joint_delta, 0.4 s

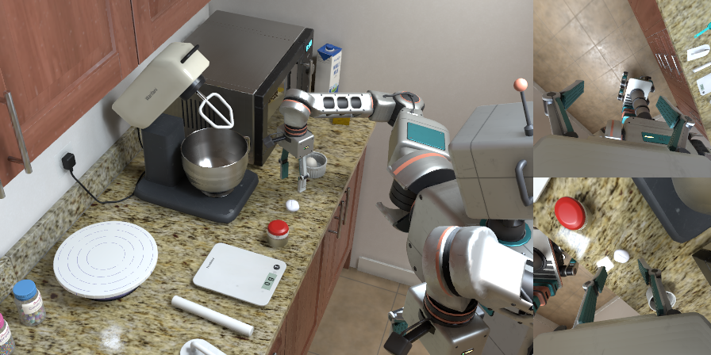R joints 97 124 -84 122 -133 127 118, 199 -652 1028, 0 0 -100, 26 -97 0, 68. L joints 159 27 -128 68 -99 151 149, 451 289 1444, 0 0 -100, 0 -100 0, 144. Torso joints 323. Camera 876 674 2262, -31 -70 -64, -92 40 2

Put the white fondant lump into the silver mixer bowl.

R532512400507494416544496
